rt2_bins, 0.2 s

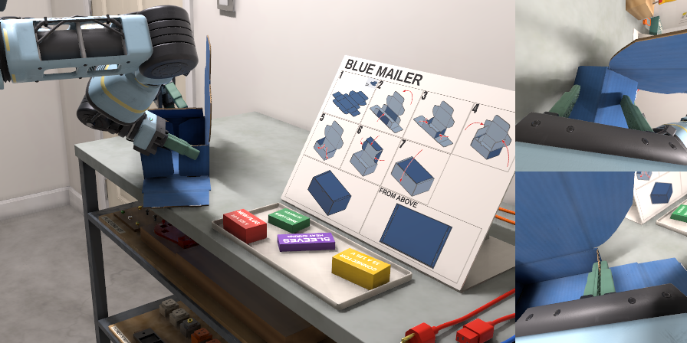R 507 -100 57, 80 -35 -49, -41 -91 0, 2. L 576 103 78, 13 -80 -58, -24 -60 77, 75. Base. Camera -31 -1264 486, 48 81 -35, 86 -51 0

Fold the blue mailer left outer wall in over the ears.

0 128 128 128 127 129 128 255 126 121 128 143 119 128 86 128 128 128
